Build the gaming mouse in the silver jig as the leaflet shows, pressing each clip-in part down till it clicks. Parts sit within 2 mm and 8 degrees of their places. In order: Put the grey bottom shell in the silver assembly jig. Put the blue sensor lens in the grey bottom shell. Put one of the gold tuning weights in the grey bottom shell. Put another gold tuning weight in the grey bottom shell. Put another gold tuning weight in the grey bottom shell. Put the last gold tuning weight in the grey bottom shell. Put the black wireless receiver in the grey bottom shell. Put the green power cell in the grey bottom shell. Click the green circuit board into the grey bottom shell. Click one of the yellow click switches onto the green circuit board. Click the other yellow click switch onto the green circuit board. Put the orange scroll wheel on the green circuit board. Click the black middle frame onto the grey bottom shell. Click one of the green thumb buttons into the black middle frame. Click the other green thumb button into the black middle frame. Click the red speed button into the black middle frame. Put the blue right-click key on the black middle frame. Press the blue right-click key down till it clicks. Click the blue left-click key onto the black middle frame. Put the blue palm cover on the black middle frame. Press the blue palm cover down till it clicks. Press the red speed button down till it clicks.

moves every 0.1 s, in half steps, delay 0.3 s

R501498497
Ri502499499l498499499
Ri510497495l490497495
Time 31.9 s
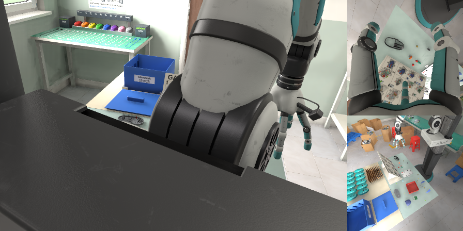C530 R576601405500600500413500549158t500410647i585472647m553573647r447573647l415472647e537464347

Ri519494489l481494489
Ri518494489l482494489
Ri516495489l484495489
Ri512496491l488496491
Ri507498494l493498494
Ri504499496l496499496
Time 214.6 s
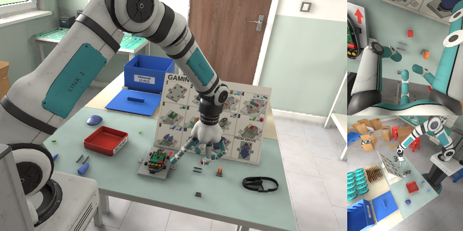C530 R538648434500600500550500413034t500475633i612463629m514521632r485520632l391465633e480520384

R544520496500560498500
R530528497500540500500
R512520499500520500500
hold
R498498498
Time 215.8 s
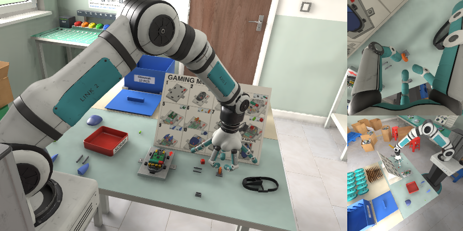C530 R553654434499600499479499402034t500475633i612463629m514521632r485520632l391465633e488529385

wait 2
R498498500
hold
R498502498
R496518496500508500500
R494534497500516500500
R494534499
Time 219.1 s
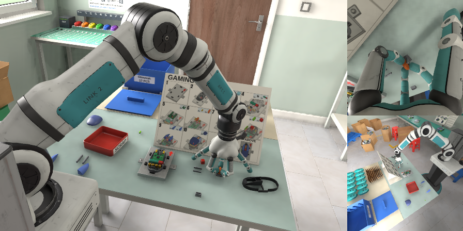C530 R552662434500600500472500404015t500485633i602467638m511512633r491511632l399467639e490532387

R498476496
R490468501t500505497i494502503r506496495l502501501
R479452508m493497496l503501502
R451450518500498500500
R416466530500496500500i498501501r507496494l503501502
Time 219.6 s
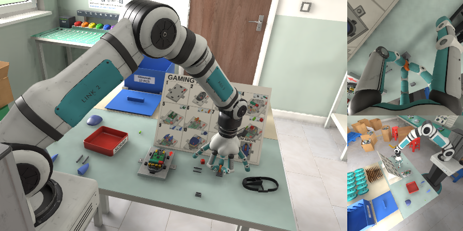C530 R551657434500600500472500404013t500487631i593470643m511512632r490511632l401468641e488529386

R393482538500496500500
R387492542500494500500t500504497m492497496l501500500
R387498542500494500500
R389500540500496502500
R395500538500496502500m492498496r508496494l502501501
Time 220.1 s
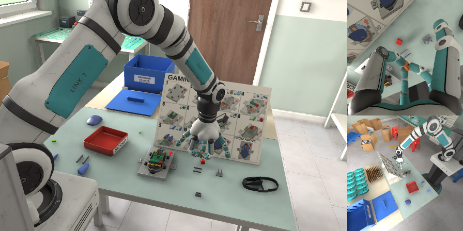C530 R528649442500600500475500403013t500488631i590471645m511512632r490511632l405469643e475519387

R405500535500496502500l504501502
R424504527500496502500m491498496
R447512519r509496493l503501501
R471512511l502501501
R488506501t500503498m491498495l502501501
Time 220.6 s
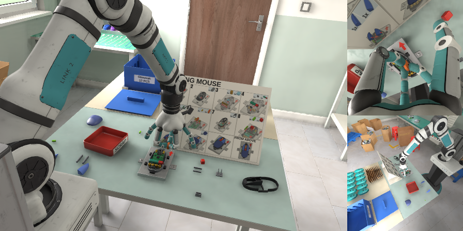C530 R501650452500600499479499402013t500488631i590471645m510512632r490511632l408470644e463515392

hold
Rm490498495
Rr510496493
hold
Rm490499495r510495492
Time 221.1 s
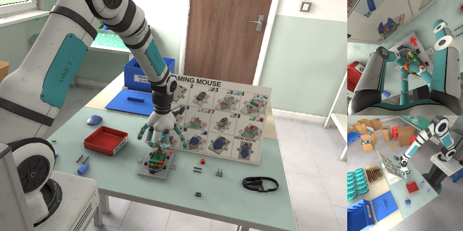C530 R497652454500600499479499402013t500488631i590471645m510512632r490511632l411471645e461516393

Rr511495492
Rm489499495
Rr511496492
Rt500502499
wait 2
R502498498
hold
Rr512496492
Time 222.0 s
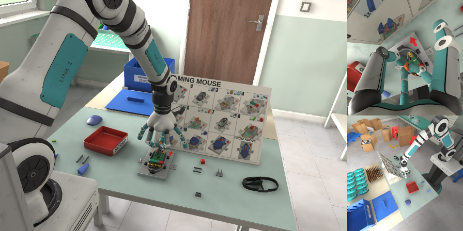C530 R497652454499600499479499402013t500488631i590471645m510512632r490511632l411471645e461516393

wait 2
R502502498r512497492
R504506496
R502506496
R500506498
R500506498
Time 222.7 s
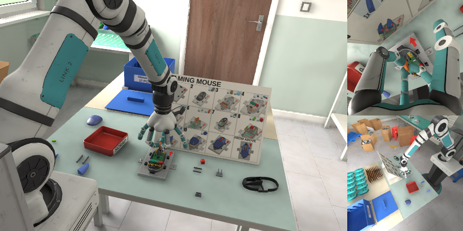C530 R498652454499600499479499402013t500488631i590471645m510512632r490511632l411471645e462516393

R500504498
Rm489498494
hold
hold
R502504498
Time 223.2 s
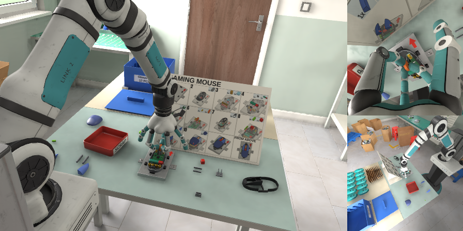C530 R498654454499600499479499402013t500488631i590471645m510512632r490511632l411471645e462517394

R502508498
R502510498
R502508498
Rt500501500
Rm490499496
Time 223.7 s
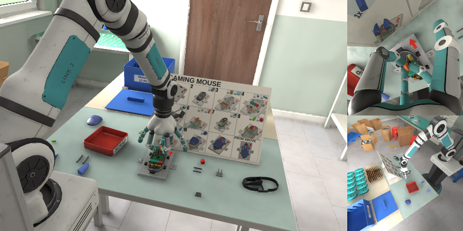C530 R498656454499600499479499402013t500488631i590471645m510512632r490511632l411471645e463518395

Rm489499495
hold
Rm495497497r509497495
Rt500501500m497500499r503499498
Rt500499500m500501500r500501500
hold
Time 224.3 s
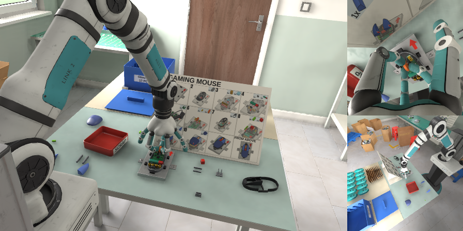C530 R498656454500600499479499402013t500488632i590471645m510512632r490511632l411471645e463518395

R500500498t500498500m501501500r500501500
R500500498m501502500r499501500
Rt500497500m503503500r498503500
Rt500492500i508497496m505508501r496508501l492498496
Ri515495491m505508501r496509501l487496492
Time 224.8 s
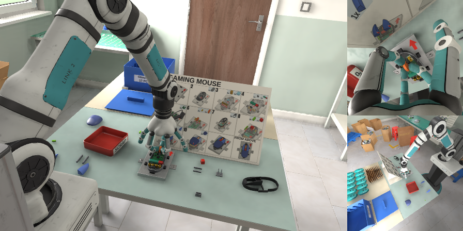C530 R498656454500600499479499402015t500486632i590471645m510512631r489512631l411471645e463518395

Rt500494501i518494488m502504501r496509502l487496492
R500496498m499500501r500502501l487496491
R500482498i510497492r501499500l489496492
R500468498i506498495m499499500r502497500l491497492
R500462498
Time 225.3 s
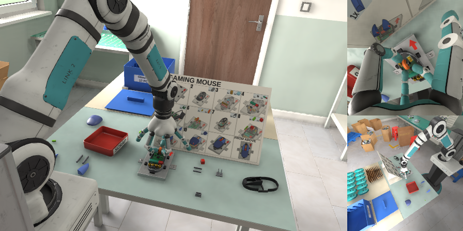C530 R498656454499600499479499402033t500478633i606466635m515519633r484521633l397467637e463518395

R500466498i502499498l498499498
R500478498l496499496
Rl496499496
Rl497499497
hold
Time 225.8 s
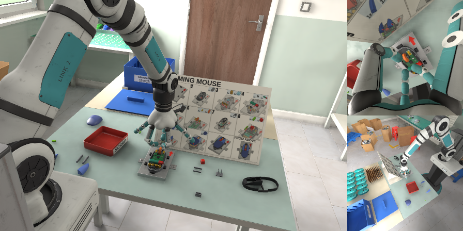C530 R498648453500600500479499402030t500477633i612464630m514518633r486519633l390464632e461514391

hold
R521490488500490498500t500497500m502503500r498503500l497499497
R544482478500474498500
R564486470500452498500
R573494465500434498500
R573496463502426498500
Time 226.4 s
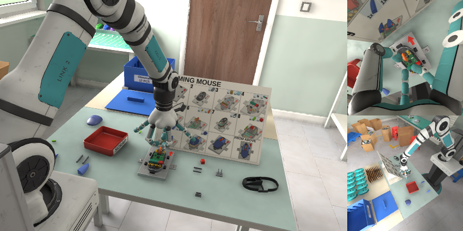C530 R501647452500600499485499401032t500476633i612463629m514519633r486520633l389464631e462514390

R567496466502424496500
R561498468502424496500
R558500471502424496500
R558500471502424498500
R556498473502424498500
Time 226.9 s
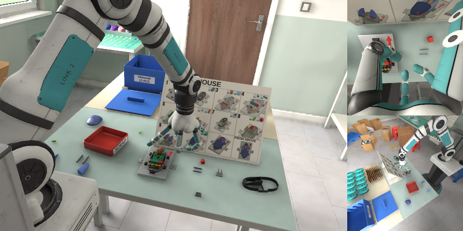C530 R520646443503600501548500412036t500474633i612463629m516521633r485521633l389464631e470515385

R554498473504424498500
R554498473504424498500
R554498473502424498500
R554498475502424500500
R554498475504424500500
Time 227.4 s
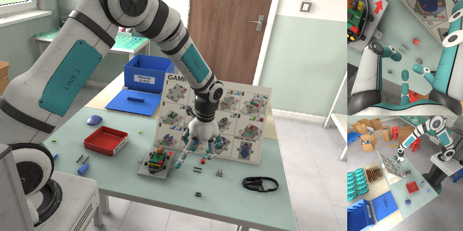C530 R536646436502600506595500467036t500474633i612463629m516521633r484521633l389464631e477517381

R554498477504424500500
R554498479502424500500
R558500481502424500500
R560500480502424502500
R563498482502424502500
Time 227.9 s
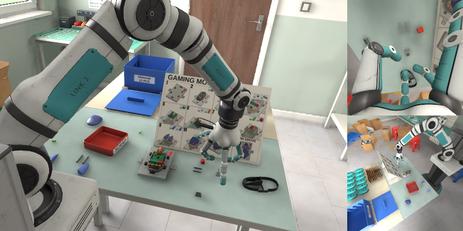C530 R552646430497600508592500539036t500474633i612463629m516521633r484521633l389464631e487523379

R565498484502424502500
R569500486502424502500
R573508485502426502500
R571520486500432502500
R549532491500452502500
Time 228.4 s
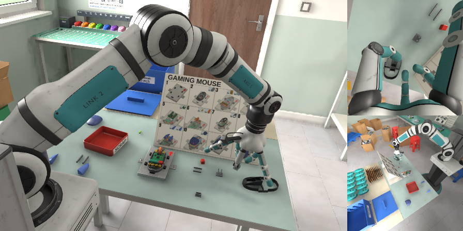C530 R569646426489599505541500591036t500474633i612463629m516521633r484521633l389464631e499537379

R522536496500472500500
R506522497500488498500
hold
hold
hold
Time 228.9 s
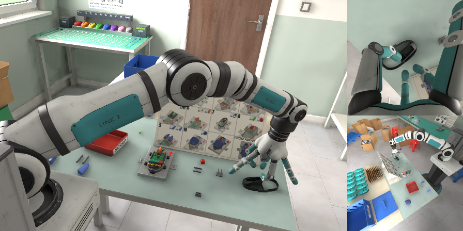C530 R583654423485599499496500600036t500474633i612463629m516521633r484521633l389464631e507555381

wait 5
R496496500
hold
hold
hold
R494516499
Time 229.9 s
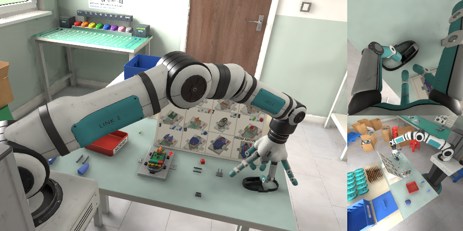C530 R583654423486599499496500600036t500474633i612463629m516521633r484521633l389464631e507554381

R492536499
R494536499500498500500
R496526498
R498512498
hold
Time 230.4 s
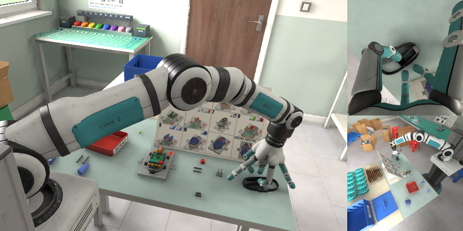C530 R582660423486599499495500600036t500474633i612463629m516521633r484521633l389464631e507557381

hold
Rt500503500m499499500r501498500l498499498
Rt500506500m497496500r503496500
Rr503496500
Rt500505500m497496500r503496500
Rt500505500m497496500r503496500
Rt500505500m497496500r503496500
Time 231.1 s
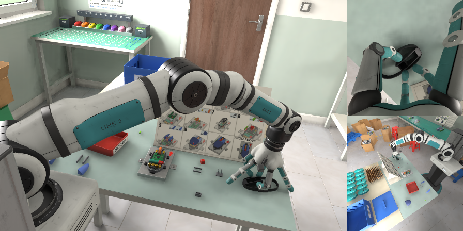C530 R582661423486599499495500600031t500478633i612463629m514519633r486519633l388464630e508558382

Rt500500499m500500499r502498500
Rt500505495i498501502m497496496r503496496l501500501
Rt500510492i495502505m495492493r505492493l503501503
Rt500514490i494502505m493489492r507489491l507502506
Rt500512491i494502505l508503506
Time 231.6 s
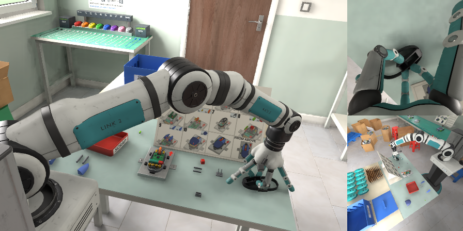C530 R582661423486599499495500600023t500481634i612463629m512517633r489516634l388463630e508558382

Rt500513491i494502505r506489491l507503506
Ri494502505l506502505
Ri494502504m495489492l506502504
Ri494502504r505488491l504501503
hold
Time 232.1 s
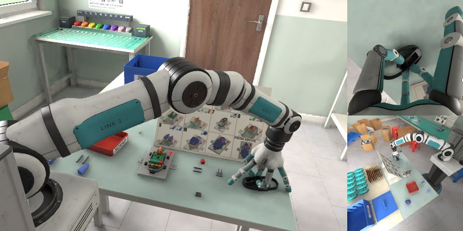C530 R582661423486599499495500600021t500483632i605466636m510516632r490516633l396466637e508558382

R496492498i494502503l505501503
R498484498l502501502
R498480498i495502503
R498476500502502500500i495502503l502501501
R490454501502510500500i495501502m496488492l502500501
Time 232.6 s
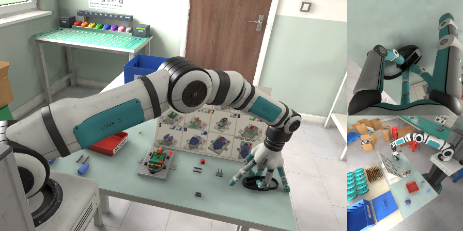C530 R582661423486599499495500600021t500483632i596469642m510516632r490516633l401468641e507557381

R476432504500522500500
R441438515500538500500t500512491r504487491l502501501
R410458524500552500500
R390476530500564500500
R380490533500574502500l503501501
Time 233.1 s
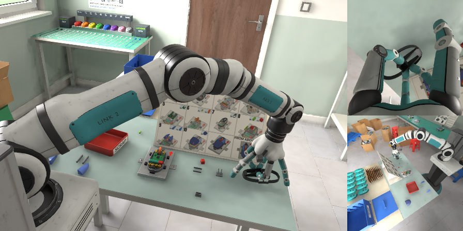C530 R578649425486599502508499600021t500483632i589471645m510516632r490516633l403468642e502543380

R377496533500580502500
R380498531500582502500m497488492l503501501
R382498531500580502500l504501502
R384498531500578502500
R386496530500576500500
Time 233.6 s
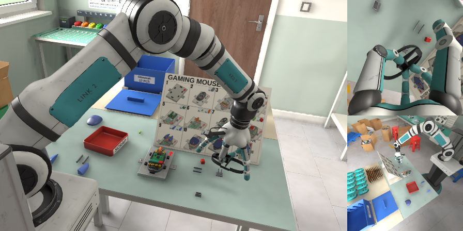C530 R547645434491599510569499573021t500483632i589471645m510516632r490516633l407470644e484521380

R388496530500572500500
R390498530500566502500
R394500528500558502500m497487492r503486490
R408504524500544502500
R431510518502528502500
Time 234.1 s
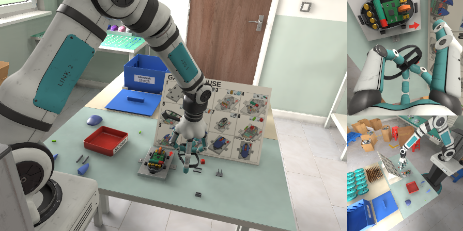C530 R515645442500599514600499509021t500482632i589471645m510516632r490516633l411471645e465510381

R459512510502514500500
R482508502
R496502500500502502500
R502498498500500502500
Rm498487492r502486491
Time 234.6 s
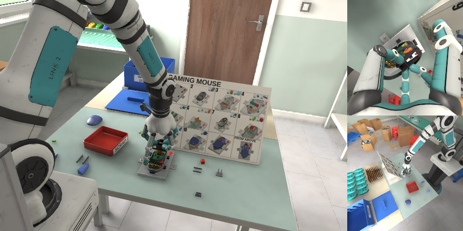C530 R496647448504599514598499479021t500482632i589471645m510516632r490516633l411471645e458508383

R500498498
hold
hold
hold
hold
R502498498m499487492
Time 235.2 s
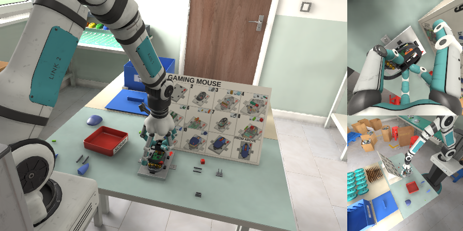C530 R496648448503599514598500479021t500482632i589471645m510516632r490516633l411471645e458508383

hold
R502500498
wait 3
R500512498502502496500
R498524496503504494500m500487492r501486490
R498526498502502496500
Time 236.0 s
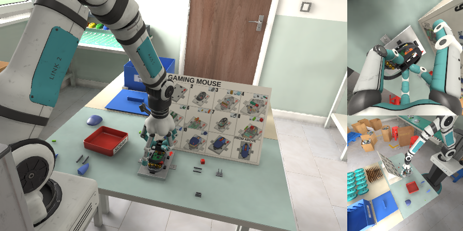C530 R497648448503599514598500479021t500482632i589471645m510516632r490516633l411471645e458508383

R500520498
R502514498
R502506498
R500502498
R496500498t500513491m501487492r500486491
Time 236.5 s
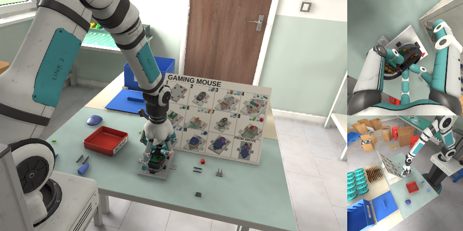C530 R497654448506599514597497477021t500482632i589471645m510515632r490515632l411471645e460511387

R498500498
R502500498
R502502498
hold
hold
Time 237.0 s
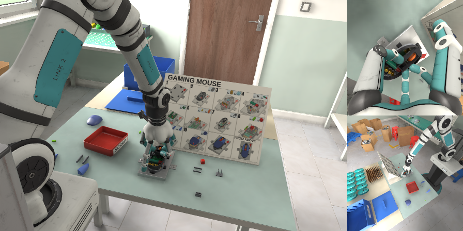C530 R497655448506599515597497477021t500482633i589471645m510515632r490515632l411471645e460511387

R500500498
hold
R498502498m502487493r499486491
hold
hold
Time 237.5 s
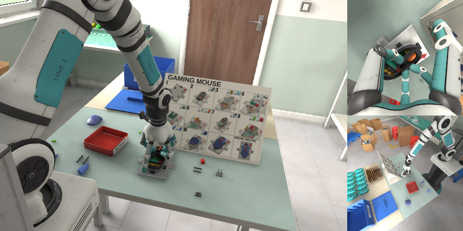C530 R497655448506599515597497477021t500482633i589471645m510515632r490515632l411471645e460511387

R500502498
R500504498
R500506498
Rr498485492
R500506498
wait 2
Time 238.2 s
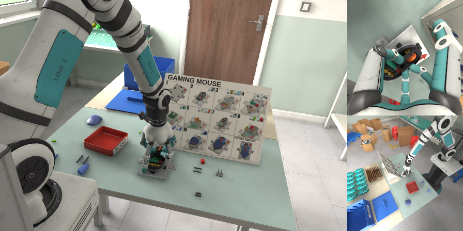C530 R497656448507599515597497477021t500482632i589471645m510515632r490515632l411471645e460512388

R498500498
R498494498m503487494r497485492
hold
Rt500514490
hold
hold
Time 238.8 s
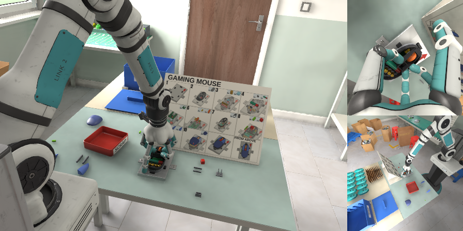C530 R497656447506599515597497477021t500482633i589471645m510515632r490515632l411471645e460511387

Rt500507495m500495497r501494496
Rt500499500m500499500r500499500
Rm500501500r499500500
Rm501501500r499501500
R500496500t500499500
Rt500498499i502500499m502501499r499501499l498500499
Rt500495500i503499499m503504500r497504499l497499499
Rt500495500i513496493m503504500r496504499l487496493
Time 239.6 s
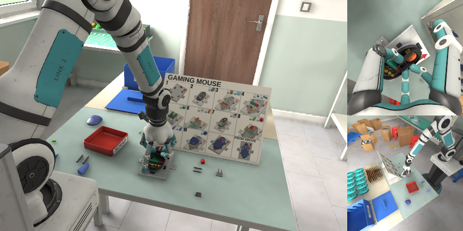C530 R497655448506599515597497477024t500480633i589471645m511516633r489517633l411471645e460511387

Ri516495491r497502500l487496492
Ri515495490l488496492
R500490498i511497491l490496492
R500474498i505499496l490497492
R500464498i504499496l492497493
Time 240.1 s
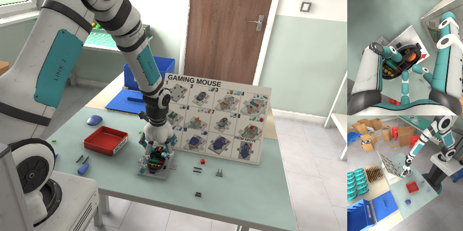C530 R497655448506599515597497477034t500475633i605466636m514520633r485520632l398467638e460511387

R500462498
R500472498i504499497
Ri502499498
hold
Ri504499497
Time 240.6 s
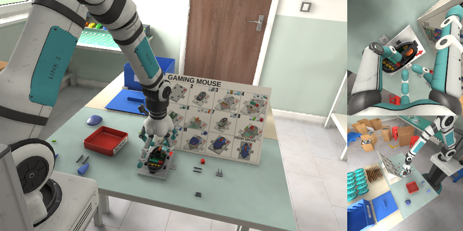C530 R496647448507599515597497477034t500475633i607466635m514520633r485520632l388463630e457508383

hold
hold
R478490502t500504500i503499496m498497500r502497500
R453482508500498500500t500505500m497496500r503496500
R421484515498494500500t500505500i502499498m497496500r503496500
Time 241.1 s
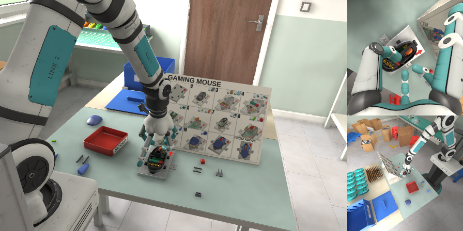C530 R497647448506599515597497477034t500475633i610465632m514520633r485520632l388463629e457508383

R395494520496492500500t500502499i501499499m499498499r501499499
R384496525496490502500t500506496i499500501m497495497r504495497l504502504
R382498523496488502500t500501499i500500501m499498499r501499499l500501500
R382500523496486502500t500504498i498501502m498496498r503496498l503501503
R382498525494486505500t500498503i501500499m501501502r499501502l498499498
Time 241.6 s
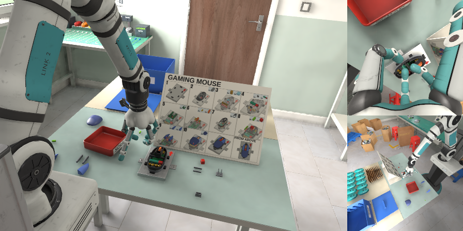C530 R473644453506599513598497483023t500481632i612464629m511516632r488516632l388463630e447505383

R382498525494486505500t500498502
R382498523494486503500
R382498523494484503500
R382498525494484505500
R382498525494486505500
